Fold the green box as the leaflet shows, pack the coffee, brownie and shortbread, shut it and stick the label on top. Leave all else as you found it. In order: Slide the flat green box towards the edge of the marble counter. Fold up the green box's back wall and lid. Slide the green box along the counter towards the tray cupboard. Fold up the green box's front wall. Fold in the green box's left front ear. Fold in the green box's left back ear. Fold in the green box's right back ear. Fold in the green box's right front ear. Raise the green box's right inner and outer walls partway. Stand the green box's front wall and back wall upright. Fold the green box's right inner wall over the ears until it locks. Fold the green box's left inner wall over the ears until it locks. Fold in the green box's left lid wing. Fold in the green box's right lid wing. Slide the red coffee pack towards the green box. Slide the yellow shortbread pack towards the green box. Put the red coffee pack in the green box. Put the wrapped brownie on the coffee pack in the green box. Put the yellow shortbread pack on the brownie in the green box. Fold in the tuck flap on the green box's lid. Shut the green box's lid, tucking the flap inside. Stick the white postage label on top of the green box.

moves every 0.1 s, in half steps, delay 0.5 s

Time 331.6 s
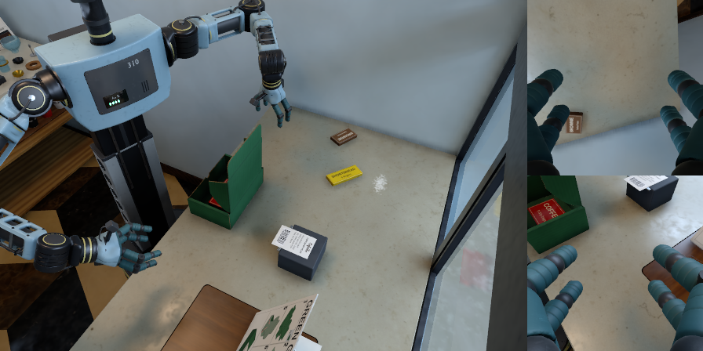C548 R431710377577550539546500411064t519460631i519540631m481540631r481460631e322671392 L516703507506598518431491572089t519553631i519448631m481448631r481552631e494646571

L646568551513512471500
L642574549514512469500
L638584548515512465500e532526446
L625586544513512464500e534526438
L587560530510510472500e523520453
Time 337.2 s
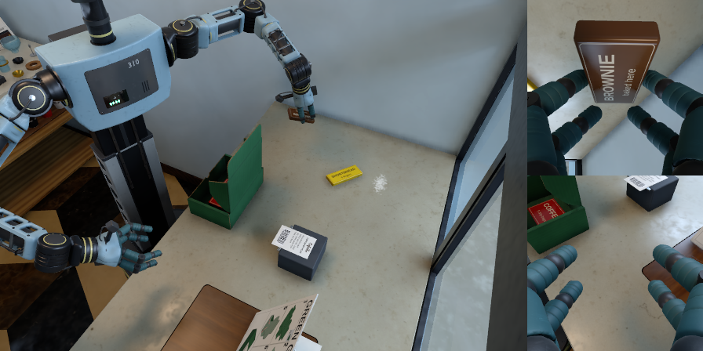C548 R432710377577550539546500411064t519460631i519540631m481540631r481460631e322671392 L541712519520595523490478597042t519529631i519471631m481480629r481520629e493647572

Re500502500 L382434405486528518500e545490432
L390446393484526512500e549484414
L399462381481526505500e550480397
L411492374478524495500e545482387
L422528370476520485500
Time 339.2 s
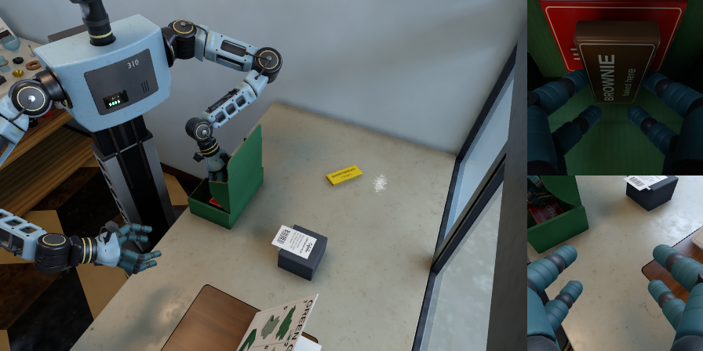C548 R431710377577550539545500411064t519460631i519540631m481540631r481460631e322671392 L476740457539590481545499589042t519529631i519471631m481480629r481520629e506666518

Lt500501500i500499500m500499500r500501500
Lt500503500i500497500m500497500r500503500
Lt500505500i500495500m500494500r500506500
Lt500517500i500483500m500479502r500522502
Lt500517500i500483500m500476502r500525502
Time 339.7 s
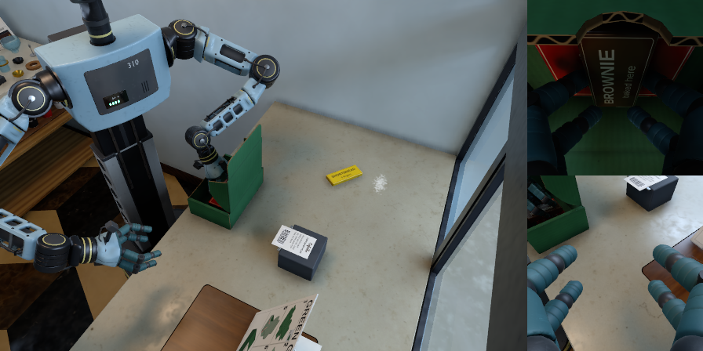C548 R431710377577550539546500411064t519460631i519540631m481540631r481460631e322671392 L476747457541589480545500589042t519529631i519471631m481480629r481520629e505669517

Lt500511500i500488500m500480501
Lr500511500
Lm500495500
Lm500497500r500503500
hold
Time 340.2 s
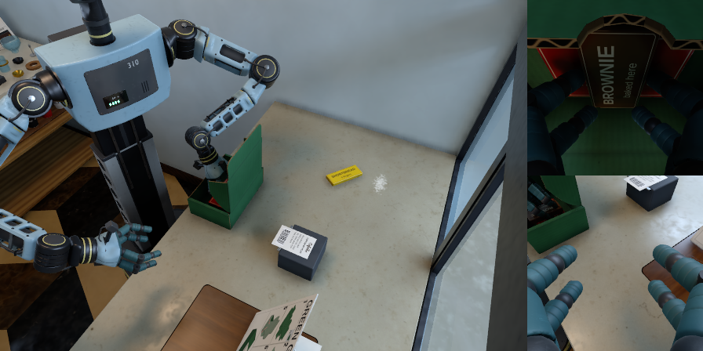C548 R431710377577550539546500411064t519460631i519540631m481540631r481460631e322671392 L476747457540589480545500589058t519537631i519464631m481472630r481527630e505669517

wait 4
L501500503
hold
hold
L499470502
L497438501t500502500i500498500m500498500r500502500
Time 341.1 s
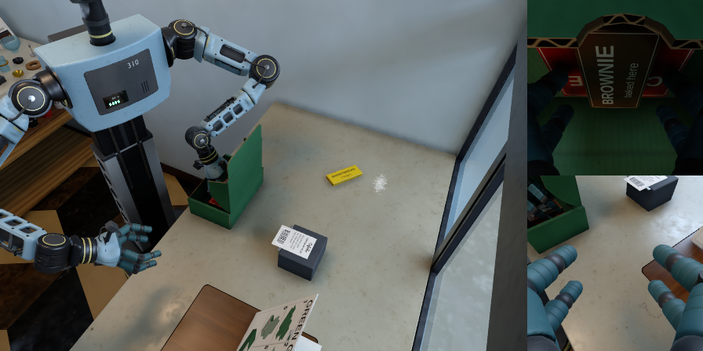C548 R431710377577550539546500411064t519460631i519540631m481540631r481460631e322671392 L476747457540589480545500589080t519548631i519452631m481452631r481548631e505669517

L493394490498500504500e514452502
L490364483498498505500e516440498
L488344477497496507500e514432493
L490338478496494509500e512430497
L498336484497492512500
L508334491497492512500
L522336501497490512500
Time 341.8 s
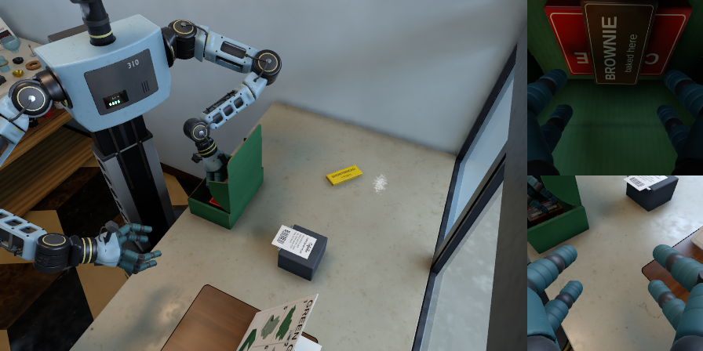C548 R431710377577550539546500411064t519460631i519540631m481540631r481460631e322672392 L475736456539590479545501589083t519550631i519451631m481450631r481550632e506666518

L538340512497488512500
L564356528499484513500
L590376544499480513500
L614412559500478511500
L631450569500476509500e485492614
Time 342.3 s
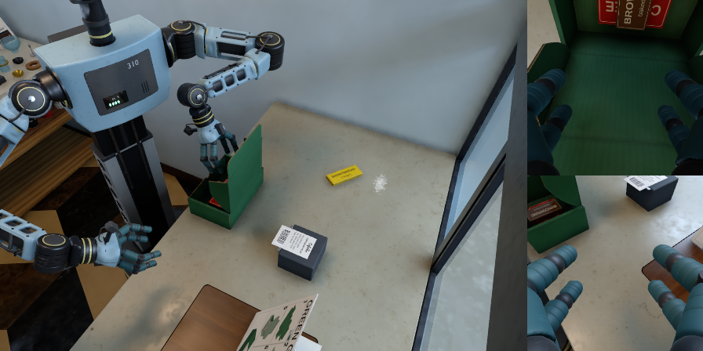C548 R431710377577550539546500411064t519460631i519540631m481540631r481460631e322672392 L475702452534592479540506591084t519550631i519450631m481450631r481550631e509651519

L642490574502474505500
L646520571504474502500
L644546565507472499500
L641564558507472494500
L636580549508472492500
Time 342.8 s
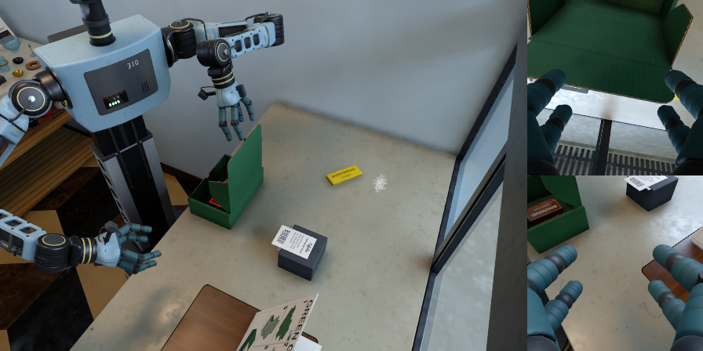C548 R431710377577550539546500411064t519460631i519540631m481540631r481460631e322672392 L491676459528594482528510595084t519550631i519450631m481450631r481550631e509642534

L632592543509472489500
L629600535508470486500
L624608526510468482500
L619614517509466480500e515526456
L613620511510464476500e518530440
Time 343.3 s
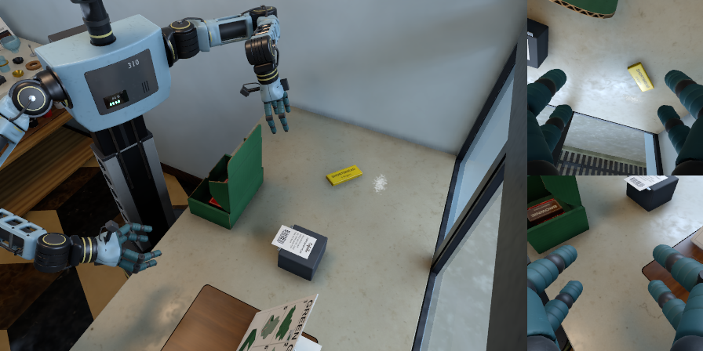C548 R431710377577550539546500411064t519460631i519540631m481540631r481460631e322672392 L521683472529595490509508599084t519550631i519450631m481450631r481550631e505645552

L608626504509464474500e519536423
L600632500511462470500e515546411
L592636499511460465500e510554397
L583632499510460463500
L556594501508472473500
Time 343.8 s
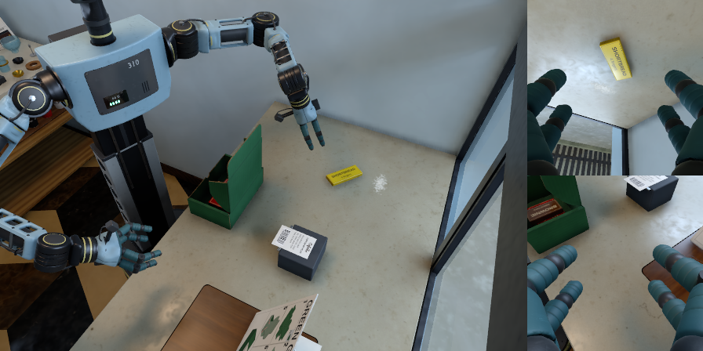C548 R431710377577550539545500411064t519460631i519540631m481540631r481460631e322672392 L548705478538592504487501599084t519550631i519450631m481450631r481550631e505650551

L528550501503486484500
hold
hold
hold
hold
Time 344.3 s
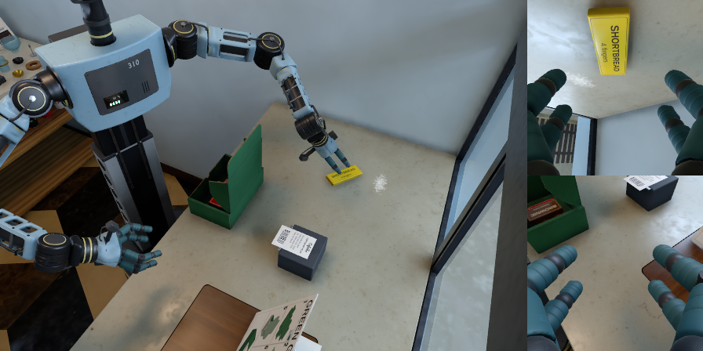C548 R431710377577550539545500411064t519460631i519540631m481540631r481460631e322672392 L568732479552582525459499591084t519550631i519450631m481450631r481550631e508659532

L520522509t500495500i500505500m500504500r500496500
L538546517500502500500
L553562523500504500500t500495500m500504500
L553566523500506500500t500495500i500505500m500504500r500496500
L541560520m500504500r500496500
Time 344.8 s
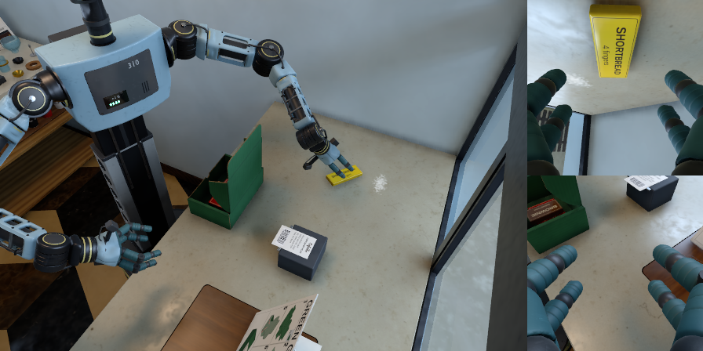C548 R431710378577550539546500411064t519460631i519540631m481540631r481460631e322672392 L570736479555579527456500590084t519550631i519450631m481450631r481550631e508663527

L525550513t500498500m500504500r500496500
L511532509t500496500i500505500m500505500r500495500
L503514503t500499500i500501500m500501500r500499500
Lt500501500i500499500
Lt500494500i500506500m500506500r500495500
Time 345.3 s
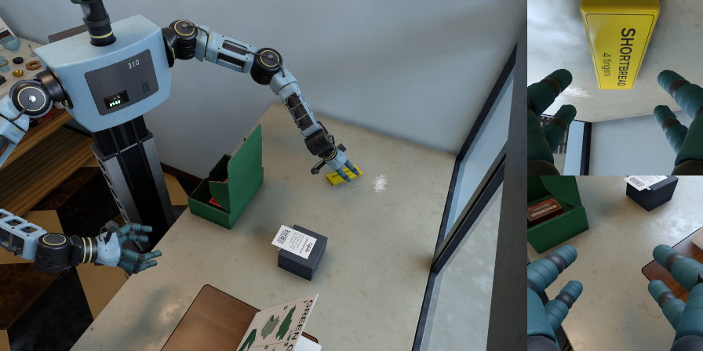C548 R431710377577550539545500411064t519460631i519540631m481540631r481460631e322672392 L579746482555579526458500591071t519543631i519456631m481455631r481545631e506667522

Lt500488500i500512500m500512500r500489500
Lt500488500r500489500
Lt500492500i500512500m500512500r500488500
Lt500503500i500500499m500512500r500488500
Lt500497499i500505499m500503499r500497499
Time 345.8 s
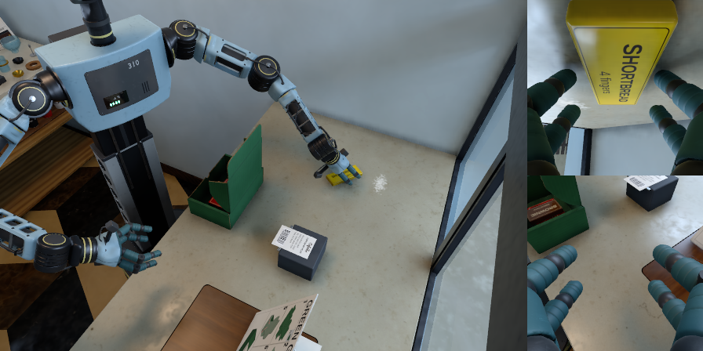C548 R431710377577550539546500411064t519460631i519540631m481540631r481460631e322672392 L582752483556579526458500591066t519541631i519459631m481458631r481542631e504671518

Lt500492498i500509498m500504498r500496498
Lt500488498i500514497m500508497r500492497
L497496501t500490498i500515497m500508498
L496480500t500489498i500517496m500507498r500493498
L494462499
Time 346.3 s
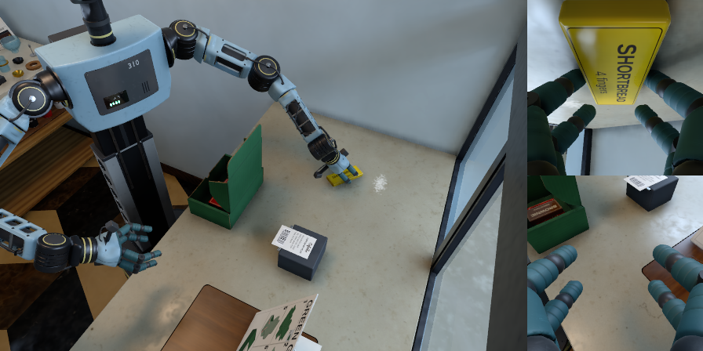C548 R431710377577550539546500411064t519460631i519540631m481540631r481460631e322672392 L582752483556579526458500591048t519532631i519468631m481475631r481526632e504671518

L489446500
L487438499
L488432497
L490436498
L492454499
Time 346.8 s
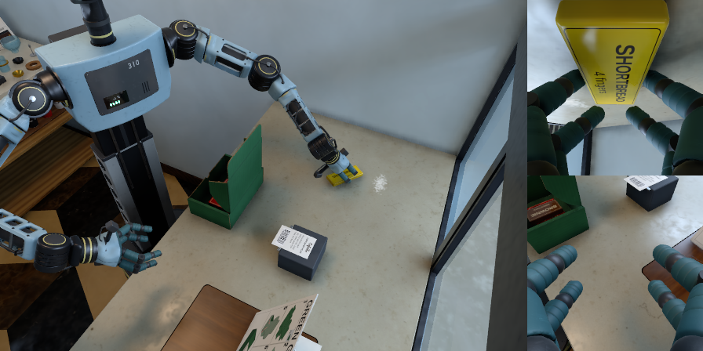C548 R431710377577550539546500411064t519460631i519540631m481540631r481460631e322672392 L582750483556579526458500591045t519529631i519469631m481483628r481518628e505671518

hold
hold
hold
hold
L459462513497494507500e505472533
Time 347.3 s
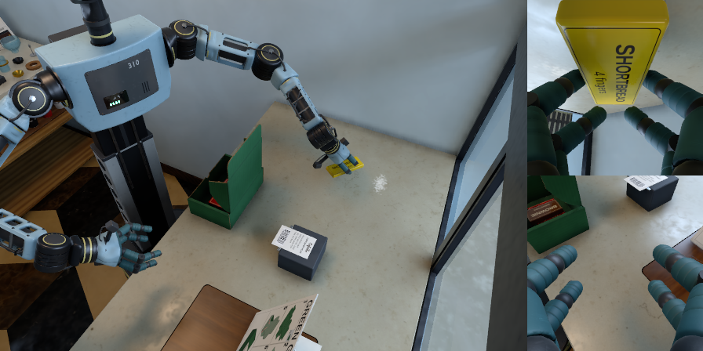C548 R431710377577550539546500411064t519460631i519540631m481540631r481460631e322672392 L580738482556579525458500591045t519529631i519469631m481484628r481517628e507665525

L421426526494486515500
L389400539490480522500
L377396546488478527500
L372402548487476529500
L367408549488474532500
L363420549487470534500
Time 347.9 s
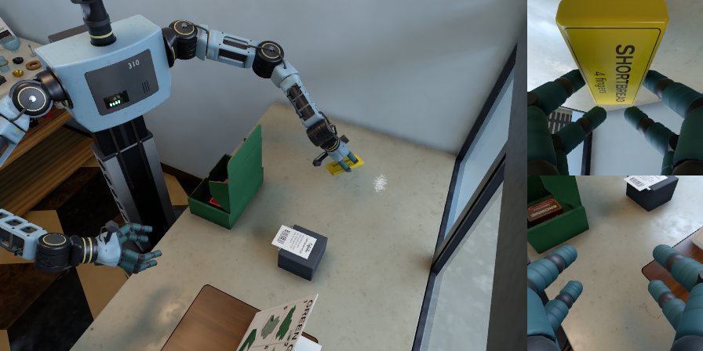C548 R432710377577550539546500411064t519460631i519540631m481540631r481460631e322672392 L578735482555580526458500591045t519529631i519469631m481484628r481517628e508663528

L356430548489468535500
L351440546489468535500
L346448542490468533500
L342456531491468531500
L339462519492468529500
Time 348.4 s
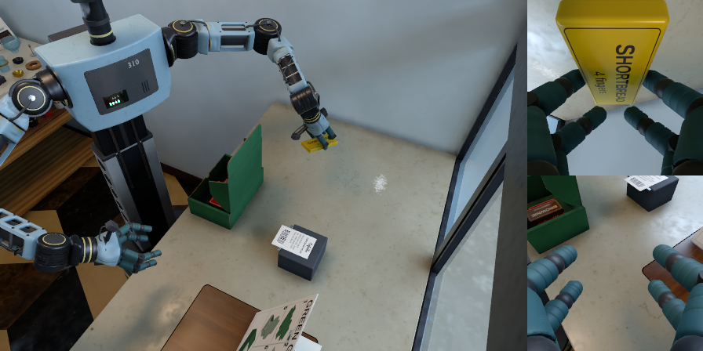C548 R431710378577550539546500411064t519460631i519540631m481540631r481460631e322671392 L553715491536590524445500583045t519529631i519469631m481484628r481516628e506653548

L338466501496468524500
L338468486498470519500
L340472467499474513500
L345482449501478507500e541504426
L357504428503482499500e552510381
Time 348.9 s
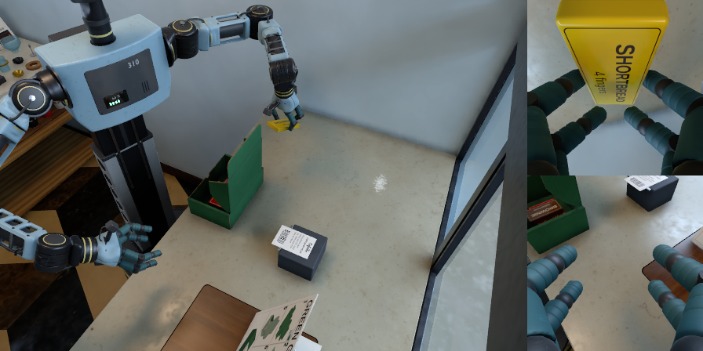C548 R431710377577550539546500411064t519460631i519540631m481540631r481460631e322672392 L522703499510597521428493569045t519529631i519469631m481484628r481516628e500648563

L375530412506484492500e555516341
L406564400506486487500e541532328
L438596398505490483500
L470620404504494482500
L493636416502496481500
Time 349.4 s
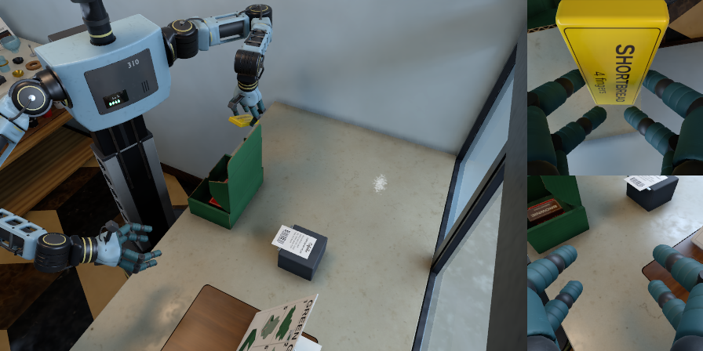C548 R431710377577550539546500411064t519460631i519540631m481540631r481460631e322672392 L488697494496598518417486554045t519529631i519469631m481484628r481516628e501648560

L513644427501498483500
L525642439500500485500
L523610458e482538453
L513572480
L505544493
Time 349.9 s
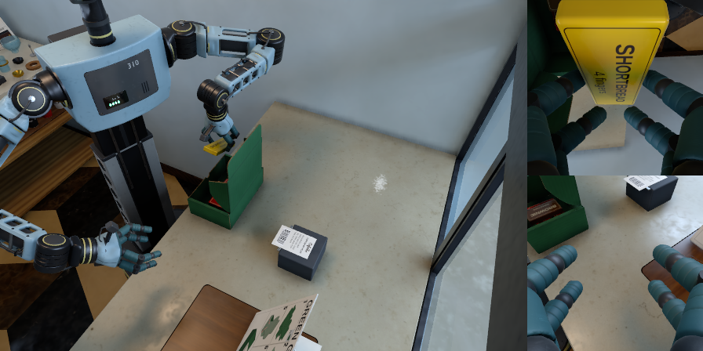C548 R431710377577550539545500411064t519460631i519540631m481540631r481460631e322672392 L471711474503597524412492546045t519529631i519469631m481484628r481516628e509655527

L501532503
L498530504498500499500
L501526503
L499522502
L499518502
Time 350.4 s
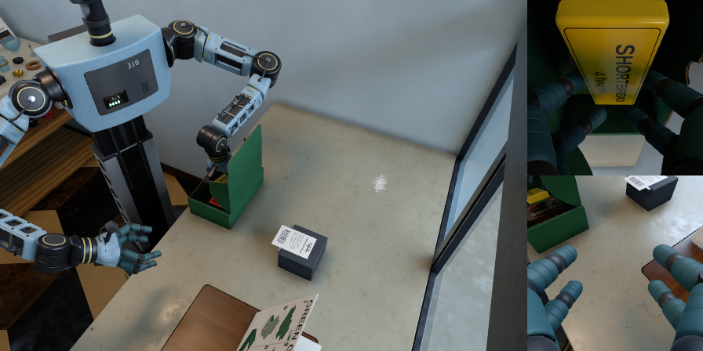C548 R431710377577550539545500411064t519460631i519540631m481540631r481460631e322671392 L474736462512596526411499545045t519529631i519469631m481484628r481516628e505665513

L499512502
Lt500492499i500513498
Lt500497500i500504500
Lt500501500i500499500m500499500r500501500
Lt500503500i500497500m500497500r500503500
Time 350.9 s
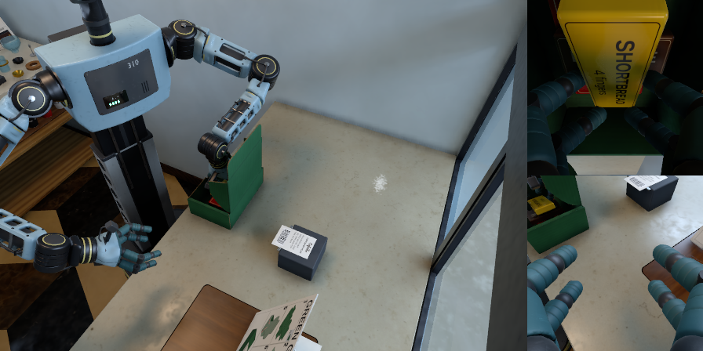C548 R431710377577550539546500411064t519460631i519540631m481540631r481460631e322672392 L474742462512596525411500545045t519529631i519469631m481484628r481516628e504668512

Lt500505500i500495500m500494501r500506501
Lt500517500i500483500m500475503r500524503
Lt500514500i500486500m500471503r500527503
Lt500508500i500493500m500470501r500525501
Lm500476499r500512500
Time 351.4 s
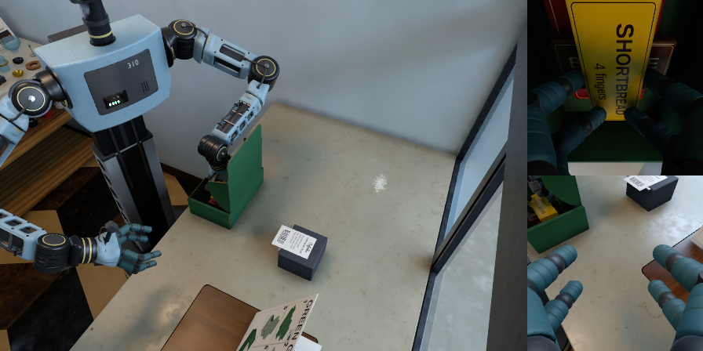C548 R431710377577550539546500411064t519460631i519540631m481540631r481460631e322672392 L474744462512596525411500545047t519530631i519467631m481484628r481517628e504668512

Lr500504500
Lm500501500
Lm500507501
Lm500508501
hold
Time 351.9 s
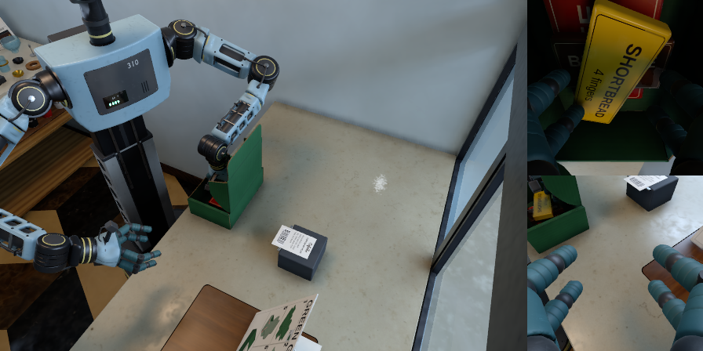C548 R431710377577550539546500411064t519460631i519540631m481540631r481460631e322672392 L474744462512596525411500545076t519546631i519453632m481458631r481542631e504668512

Lm500503500
hold
Lm500502500
L501498503t500506500i500495500m500495501r500506500
L504498502
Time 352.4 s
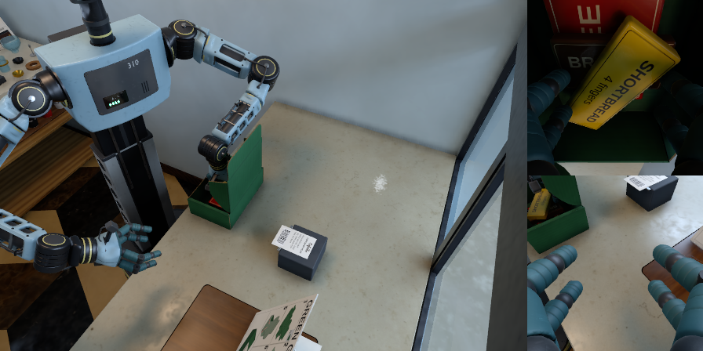C548 R431710377577550539546500411064t519460631i519540631m481540631r481460631e322672392 L474744462512596525411500545076t519546631i519454632m481451631r481546631e504668512

L506500501492500503500m500494500
L507502503478500510500r500502500
L506504507467500516500m500499500
L504506511461500520500
L504506511466500518500m500501500
L503504508477500512500
L501500503
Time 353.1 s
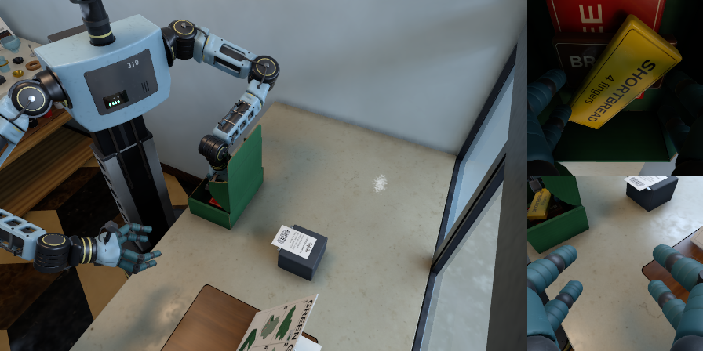C548 R431710377577550539546500411064t519460631i519540631m481540631r481460631e322672392 L475744462512596524411500545085t519551631i519450632m481449632r481551631e504668513

hold
Lt500489500i500510500m500511500r500489500
hold
Lt500489500i500510500m500511500r500489500
Lt500489500i500510500m500511500r500489500
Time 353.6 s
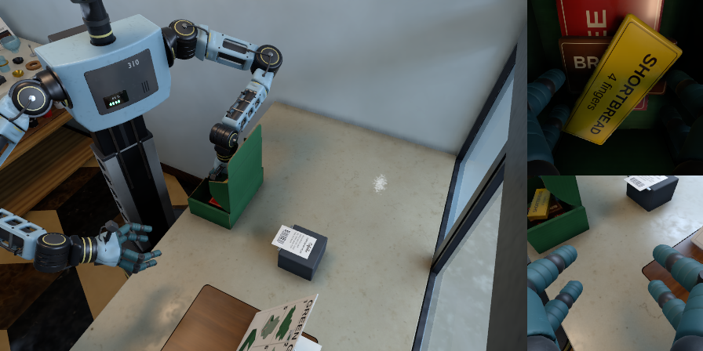C548 R431710378577550539546500411064t519460631i519540631m481540631r481460631e322672392 L476745463501600501411500545086t519552631i519449632m481448631r481552631e506667528

Lt500489500i500511500m500511500r500489500
Lt500488500i500511500m500511500r500488500
Lt500495499i500510499m500510499r500495499
Lt500500499i500501499m500501499r500494499
Lt500496499i500505499m500504499
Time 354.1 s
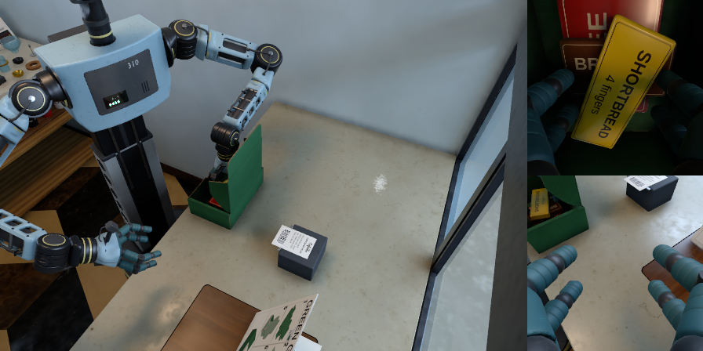C548 R431710377577550539546500411064t519460631i519540631m481540631r481460631e322672392 L476745462500600500411500545067t519541631i519458632m481458631r481542631e506667529

Lt500491498i500509498m500509498r500490498
Lt500488498i500516497m500515497r500486497
Lt500490498m500515497
L497498497
L490498487
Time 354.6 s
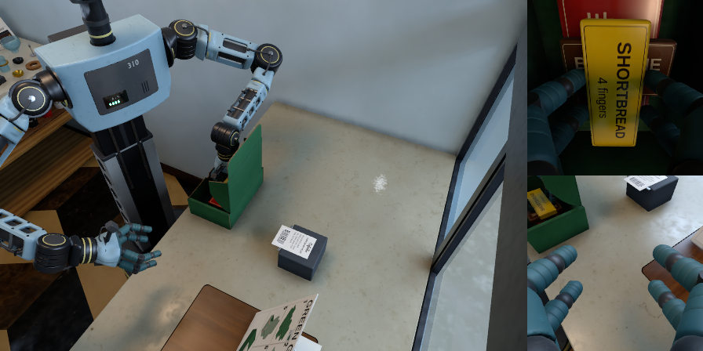C548 R431710377577550539546500411064t519460631i519540631m481540631r481460631e322672392 L476745462500600500411500545047t519531631i519468632m481468631r481531631e506667529

L487498479
L485500474
L487500479
L492500488
Lt500495499i500508499m500508499r500494499
Lt500499500i500499500m500499500r500499500
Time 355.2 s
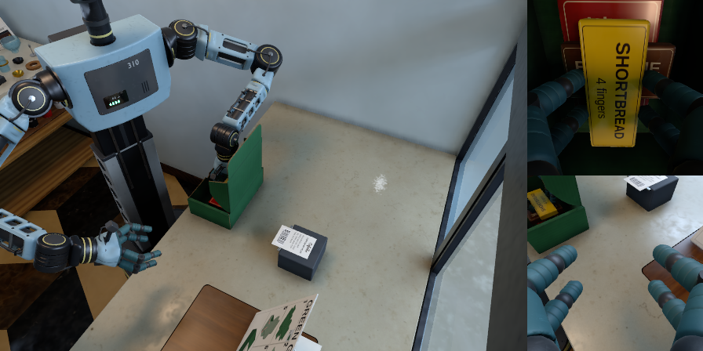C548 R431710377577550539546500411064t519460631i519540631m481540631r481460631e322672392 L475745461500600500411500545045t519529631i519468631m481468631r481529631e506667528

Lt500502500i500498500m500498500r500502500
Lt500504500i500496500m500496500r500504500
Lt500512500i500491500m500490500r500512500
Lt500523500i500479500m500479500r500523500
Li500482500m500483500
hold
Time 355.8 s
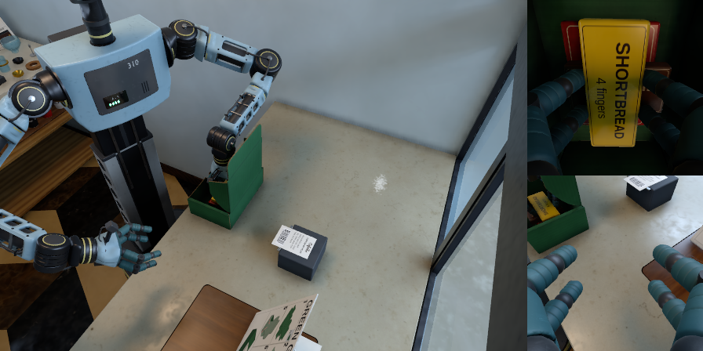C548 R431710377577550539546500411064t519460631i519540631m481540631r481460631e322672392 L473745458500600500411500545047t519530631i519466631m481466631r481530631e506668523

Li500496499
hold
hold
hold
L499470502
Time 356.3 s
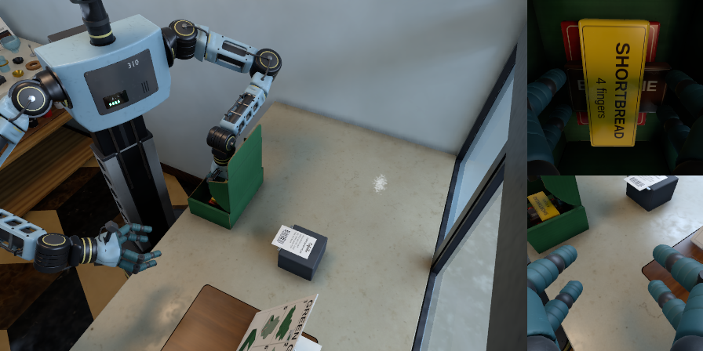C548 R431710377577550539546500411064t519460631i519540631m481540631r481460631e322672392 L473745457500600500411500545088t519552631i519448632m481448631r481551631e506668523

L495440502t500493500i500506500m500506500r500494500e508472501
L469408506502506501500t500487500i500512500m500512500r500488500
L437392509507512503500t500487500i500512500m500512500r500488500
L401390507513526506500t500487500i500512500m500511500r500488500
L376398504518538508500t500488500i500512500m500511500r500488500
L360410510521550511500t500488500i500512500m500512500r500488500e476484385
L359424517521554511500t500488500i500512500m500512500r500488500e470486384
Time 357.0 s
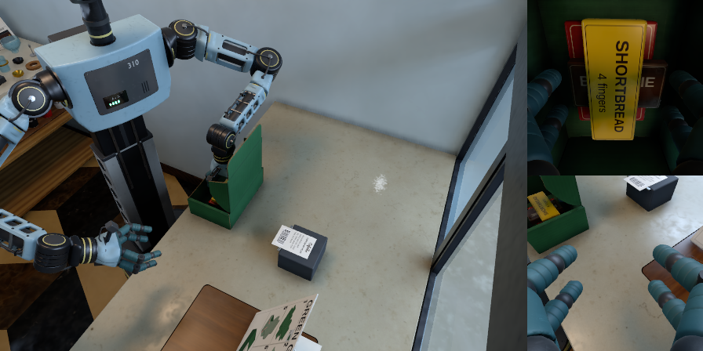C548 R431710377577550539546500411064t519460631i519540631m481540631r481460631e322672392 L473741457500600500411500545089t519553631i519447631m481447631r481553631e506667524

L398450518516542509500t500495500i500512500m500512500r500489500
L443474514t500495500i500505500m500505500r500495500
Li500505500m500505500r500495500
Lt500496500i500505499m500505499r500495499
Lt500499500i500501500m500501500r500499500
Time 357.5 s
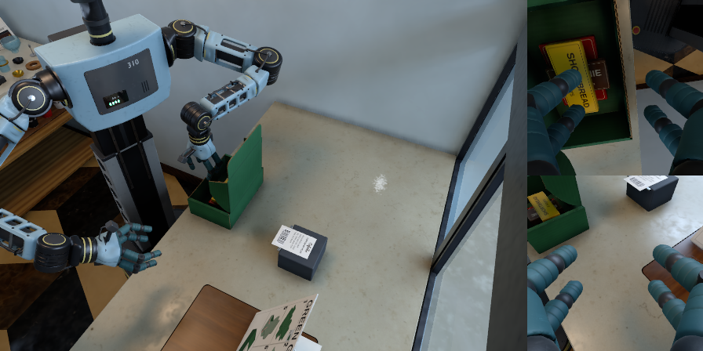C548 R431710377577550539546500411064t519460631i519540631m481540631r481460631e322671392 L454720458497600508421492561050t519532631i519465631m481465631r481534631e506661511

Li500501500m500501500r500499500
R499494502 L499494502
R499482502e503484499 L499482502e500484500
R498468504e503470499 L500468504e500468500
R500460504e503462499 L500462504e500460500
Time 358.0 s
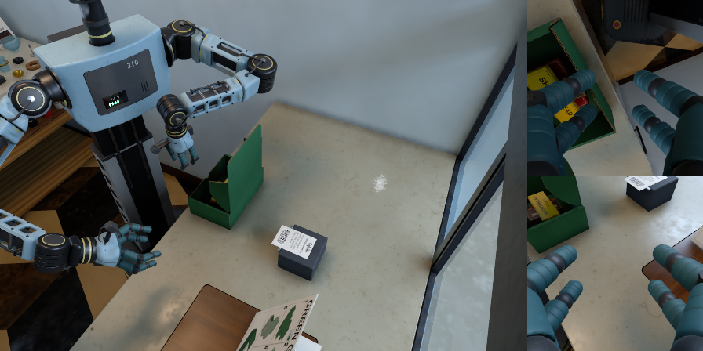C548 R431710377577550539546500411064t519460631i519540631m481540631r481460631e322672392 L441713461496599516434485574030t519523631i519476631m481476631r481524631e502660500

R500468504e503470499 L500470504e500468500
hold
hold
hold
hold
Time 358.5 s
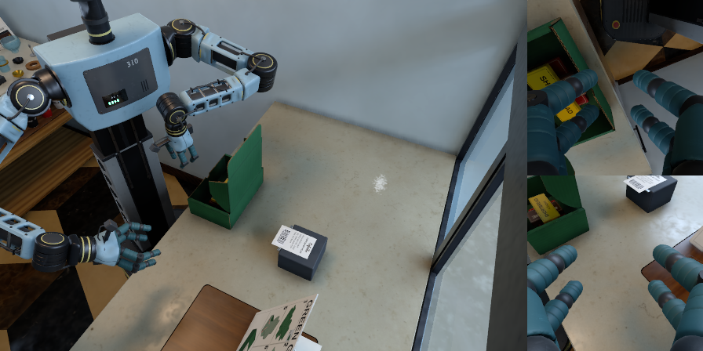C548 R431708377577550539546500411064t519460631i519540631m481540631r481460631e322669392 L440711461495599516434485574029t519523631i519477631m481477631r481523631e502658500

hold
hold
B496499508
B489498523
B482496540
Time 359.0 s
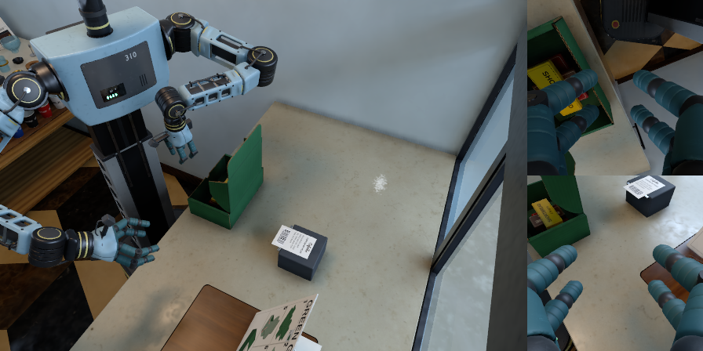C548 R431704377577550539546500411064t519460631i519540631m481540631r481460631e322665392 L441707461495599516434485574029t519523631i519477631m481477631r481523631e502654500

B475494554
B471492563
B469492567
B470492566
R501500498 B472493559
B478494548
